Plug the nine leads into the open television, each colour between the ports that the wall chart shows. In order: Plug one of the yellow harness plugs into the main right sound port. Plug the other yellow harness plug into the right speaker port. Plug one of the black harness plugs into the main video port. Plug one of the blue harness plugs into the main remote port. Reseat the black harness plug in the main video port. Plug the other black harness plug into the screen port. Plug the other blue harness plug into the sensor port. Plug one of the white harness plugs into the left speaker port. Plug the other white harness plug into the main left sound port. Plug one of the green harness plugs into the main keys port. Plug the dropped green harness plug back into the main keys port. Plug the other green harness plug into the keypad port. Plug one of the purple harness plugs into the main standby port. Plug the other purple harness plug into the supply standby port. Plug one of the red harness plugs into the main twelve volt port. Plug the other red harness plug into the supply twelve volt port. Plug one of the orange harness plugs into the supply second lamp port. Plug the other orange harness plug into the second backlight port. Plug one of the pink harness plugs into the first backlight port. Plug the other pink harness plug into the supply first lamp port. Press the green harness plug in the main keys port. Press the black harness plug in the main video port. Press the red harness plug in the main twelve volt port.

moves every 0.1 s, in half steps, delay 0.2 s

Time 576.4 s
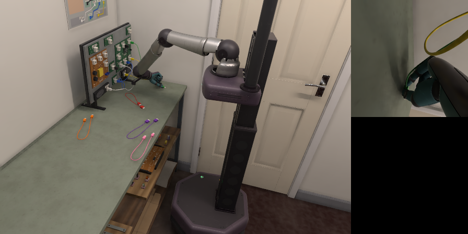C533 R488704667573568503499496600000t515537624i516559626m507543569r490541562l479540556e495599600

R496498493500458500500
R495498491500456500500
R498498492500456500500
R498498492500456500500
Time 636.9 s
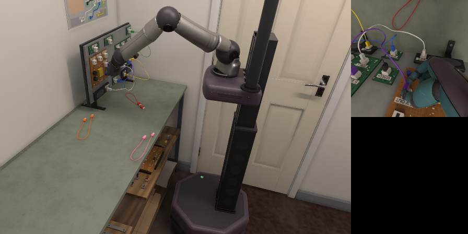C533 R415647605442506582508600498003t517535624i515561625m507545563r490543556l478541551e496561525

R489498505
R487498506
hold
Rt498524490
hold
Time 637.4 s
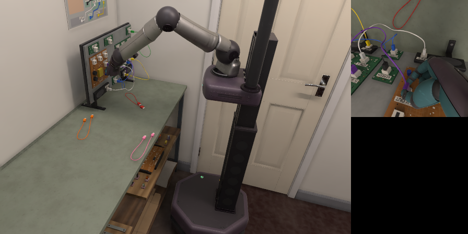C533 R414647606443506582508600498003t517535624i515561625m507545563r490543556l478541551e496561526

hold
R495498504
R502498501
hold
R502500501t498519493i504480492
R499498502t499507498i501493498
Rt501499500i500501500
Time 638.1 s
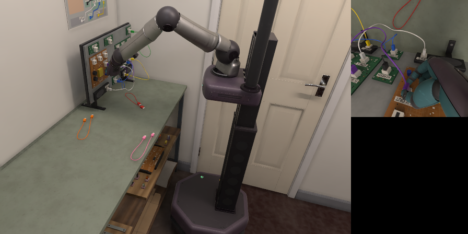C533 R415647605442506581508600498003t517535624i515561625m507545563r490543556l478541551e497561525

Rt501497500i499503500
Rt500495500i499505500
Rt498492500i499506500m500499505r500499502l501499504
R504498501m500499504r500498506l500499503
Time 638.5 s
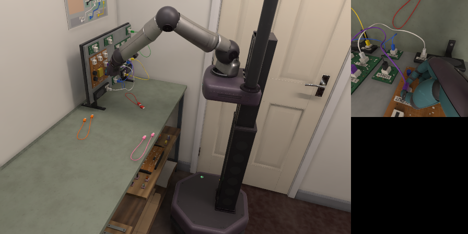C533 R414647605442506581508600498007t518532624i516564625m507545563r490543556l478541551e496561525

R509498495t498496500i500502500m500500506r500499505l501498506
R514498490m500500504r500499503l500499503
R526498476r500500502l500500503
R539496461m500500502r500500502l500500502
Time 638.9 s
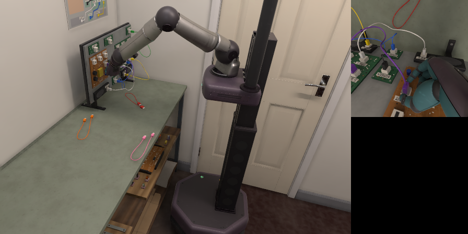C533 R414647605442506581508600498016t516525624i515569625m507544568r490541561l478540556e497561524

R547494448m500500502r500500502
R550494445r500500502l501500502
R539496461m499500502r500500502
R523498479m499500502
